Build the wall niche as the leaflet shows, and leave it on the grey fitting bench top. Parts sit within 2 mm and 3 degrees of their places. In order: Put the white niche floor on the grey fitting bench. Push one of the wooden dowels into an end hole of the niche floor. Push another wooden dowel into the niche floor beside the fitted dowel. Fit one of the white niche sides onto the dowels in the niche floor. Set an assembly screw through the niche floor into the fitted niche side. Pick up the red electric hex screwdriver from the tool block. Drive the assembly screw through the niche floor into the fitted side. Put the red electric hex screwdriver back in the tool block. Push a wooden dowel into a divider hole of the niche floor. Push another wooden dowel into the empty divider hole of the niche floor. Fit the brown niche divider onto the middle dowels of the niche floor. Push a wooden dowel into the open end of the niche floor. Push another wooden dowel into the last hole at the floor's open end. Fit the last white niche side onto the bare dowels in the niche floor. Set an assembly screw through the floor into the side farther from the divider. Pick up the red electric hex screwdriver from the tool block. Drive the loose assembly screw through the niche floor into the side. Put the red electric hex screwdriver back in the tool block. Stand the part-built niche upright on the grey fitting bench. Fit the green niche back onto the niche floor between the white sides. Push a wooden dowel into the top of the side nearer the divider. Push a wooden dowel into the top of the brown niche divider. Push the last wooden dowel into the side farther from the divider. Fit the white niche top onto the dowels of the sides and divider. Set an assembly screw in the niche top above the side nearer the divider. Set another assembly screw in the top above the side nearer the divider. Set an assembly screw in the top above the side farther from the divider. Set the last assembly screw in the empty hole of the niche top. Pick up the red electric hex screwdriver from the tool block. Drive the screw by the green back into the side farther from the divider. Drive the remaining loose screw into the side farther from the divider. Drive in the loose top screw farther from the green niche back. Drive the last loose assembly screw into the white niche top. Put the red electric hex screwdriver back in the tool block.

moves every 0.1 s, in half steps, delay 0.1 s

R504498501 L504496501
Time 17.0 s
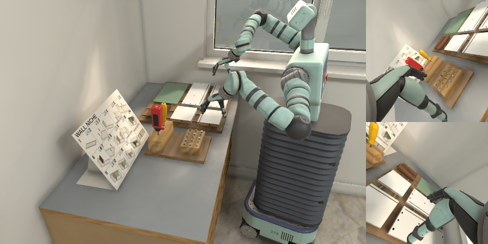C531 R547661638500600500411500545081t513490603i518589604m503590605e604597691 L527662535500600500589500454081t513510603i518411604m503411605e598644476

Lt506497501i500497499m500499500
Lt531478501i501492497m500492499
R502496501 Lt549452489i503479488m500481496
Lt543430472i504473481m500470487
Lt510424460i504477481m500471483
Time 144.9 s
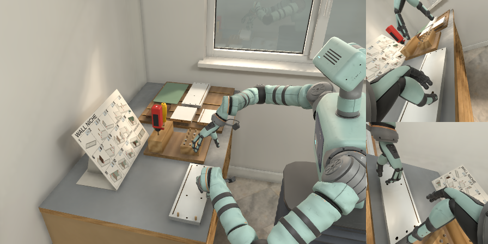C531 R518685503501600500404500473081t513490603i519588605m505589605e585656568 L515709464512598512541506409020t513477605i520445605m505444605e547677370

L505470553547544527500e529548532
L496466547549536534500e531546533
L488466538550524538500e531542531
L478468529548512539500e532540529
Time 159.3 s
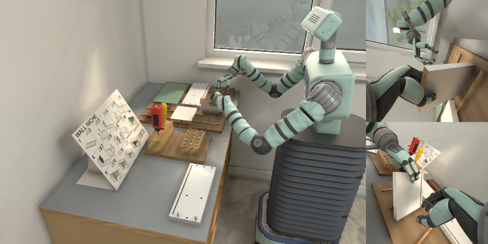C531 R551689644493597475402488483019t513523605i520555605m505556605e632696660 L532691618454572552478547415014t512474604i520447605m505448605e578688511

R542474521 L512476534471500507500
R528480511e512496516 L512476534471500507500
R515490504 L512478534471500507500
L513478530473500507500m500506497
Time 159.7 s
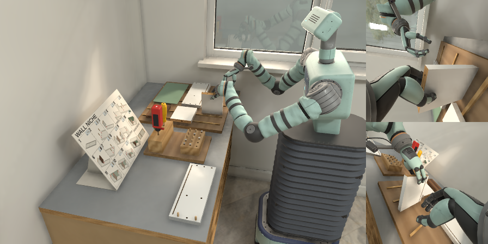C531 R559685648493597475402489483019t513523605i520555605m505556605e638695667 L534687626450579534476525406014t512474604i520447605m505448605e572679522

L513476522471500507500
L514474504471500507500
L512476462480500505500
L507478417489500501500
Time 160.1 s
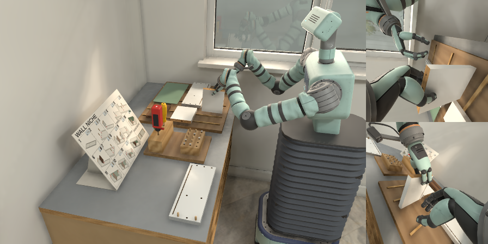C531 R559685649494597475402489483019t513523605i520555605m505556605e638695667 L536682628445582517475503403014t513474604i520447605m505448605e568670532

L505482396
L504484391498502499500
L504486391
L503488393
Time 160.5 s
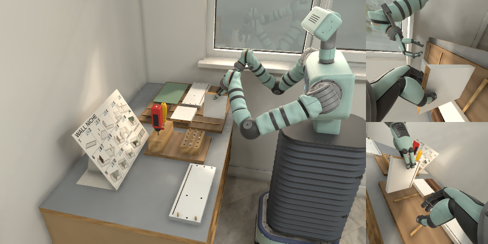C531 R559685648494597475402489483019t513523605i520555605m505556605e638695667 L537679606445582514474500403014t513474604i520447605m505448605e565670515

L505488394499500496500
R502496499 L505486394
L503486393
L503486393501502498500
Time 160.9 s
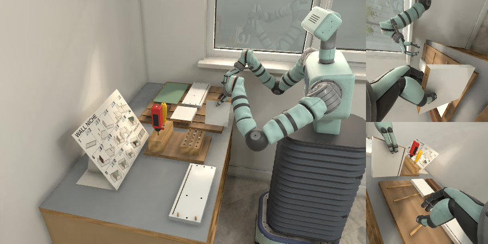C531 R559685648494597475402489483019t513523605i520555605m505556605e638695667 L538677583446583514474500403014t513474604i520447605m505448605e567669493

L506486392
L505486396499500498500e542482412
L505488404499500498500e545484423
L503488416e544484433
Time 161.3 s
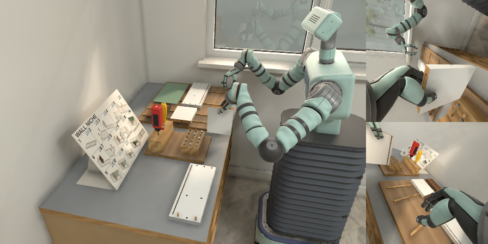C531 R559685648494597475402489483019t513523605i520555605m505556605e638695667 L538675560447584514473500404014t513474604i520447605m505448605e575666472

L502490436
L502494459
L503494480
L503496495
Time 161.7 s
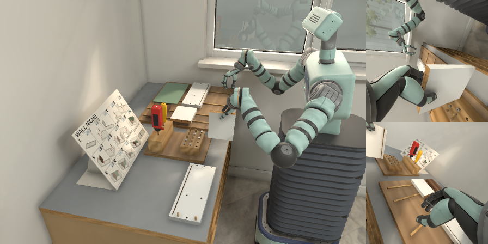C531 R559685648494597475402489483019t513523605i520555605m505556605e638695667 L539674548448584515473500404014t513474604i520447605m505448605e583663461

hold
hold
hold
hold
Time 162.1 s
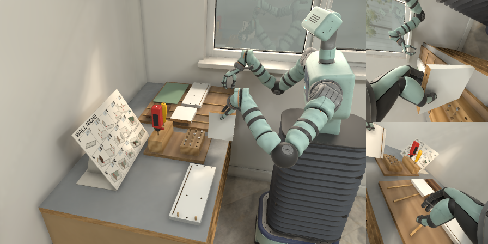C531 R559685648494597475402489483019t513523605i520555605m505556605e638695667 L539674548448584514473500404014t513474604i520447605m505448605e584662460

hold
R503498503 L504496501
hold
Lt499491498i500503499
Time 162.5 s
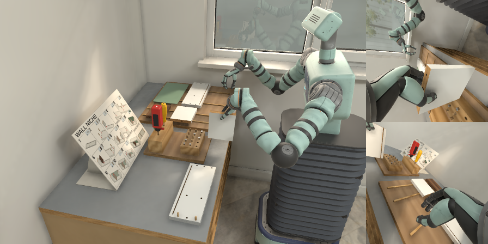C531 R559685649494597475402489483019t513523605i520555605m505556605e638695667 L539674548448584514473500404014t513474604i520447605m505448605e584662460

hold
hold
R502488499e513474537 L504490501e498476493
R502472499499500502500e541414596 L504474501e499428481
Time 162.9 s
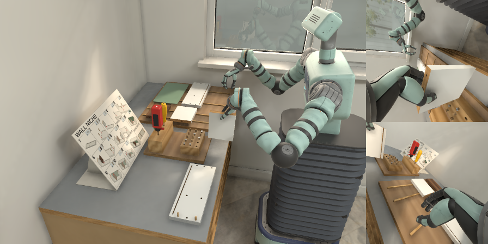C531 R559685648494597475402489483019t513523605i520555605m505556605e638695667 L539674548448584514473500404014t513474604i520447605m505448605e584662460

R504460501e553364613 L506458500e503400480
R506458502e544348592 L506454500e505404487
R507466506e531356570 L504466499e504426493
R505488514e516390548 L503482511e502452499
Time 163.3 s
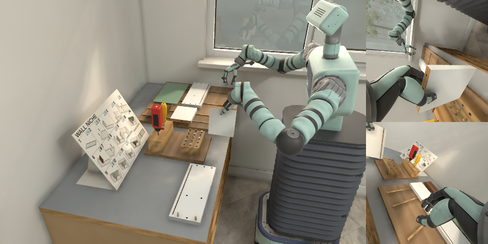C531 R559676647493597476402489483019t513523605i520555605m505556605e647669688 L539666547447584515474500404014t512474604i520447605m505448605e584644456

R499500510498500499500e505434528 Le498478499
Re499476510
R499496496 L500498494
hold
